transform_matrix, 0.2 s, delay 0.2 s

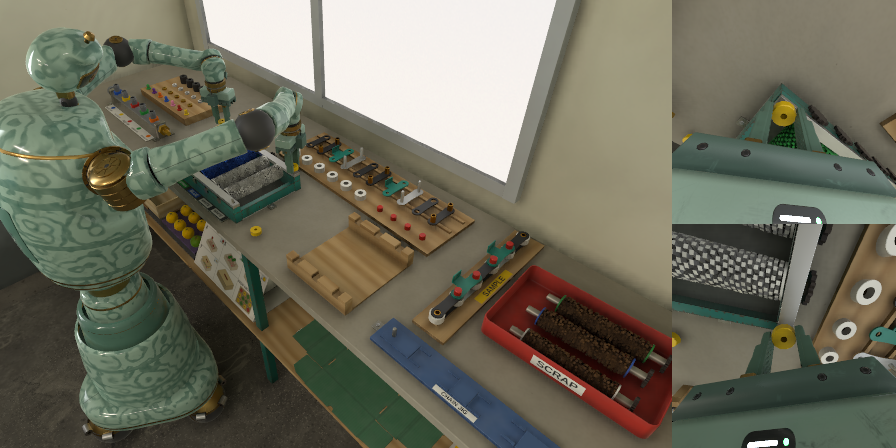R 584 -197 82, 0 0 -100, 90 44 0, 31. L 582 204 82, 0 0 -100, 45 -89 0, 30. Base. Camera -121 -1181 888, 50 56 -66, 74 -68 -2
right matrix: -0.436 0.900 -0.002 0.584 0.900 0.436 0.001 -0.197 0.002 -0.002 -1.000 0.082; gripper: 0.031
left matrix: 0.891 0.454 -0.004 0.582 0.454 -0.891 0.003 0.204 -0.002 -0.004 -1.000 0.082; gripper: 0.030
base: 0.000 0.000 0.000

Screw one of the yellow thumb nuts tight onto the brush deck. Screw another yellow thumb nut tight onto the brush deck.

right matrix: -0.394 0.919 0.002 0.585 0.919 0.394 -0.005 -0.198 -0.006 -0.001 -1.000 0.086; gripper: 0.022
left matrix: 0.910 0.414 -0.004 0.583 0.414 -0.910 0.003 0.204 -0.002 -0.004 -1.000 0.085; gripper: 0.021
